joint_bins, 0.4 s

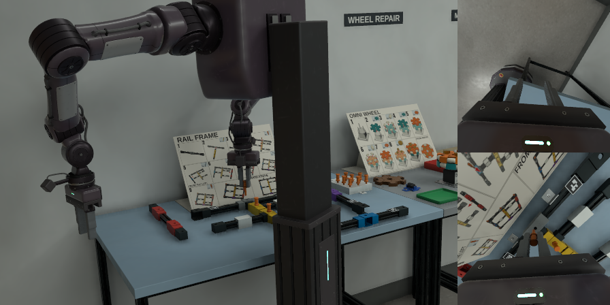R joints 65 63 -114 101 -46 -19 13, 342 -308 93, 0 0 -100, -94 -35 1, 15. L joints 57 85 -99 111 -50 -17 11, 301 396 151, 0 0 -100, 98 -17 0, 44. Torso joints 900. Base. Camera -787 1097 602, 63 -74 -21, -77 -64 -6

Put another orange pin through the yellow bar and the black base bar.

128 125 129 127 126 128 130 1 128 127 128 124 128 131 126 103 128 127 127 128
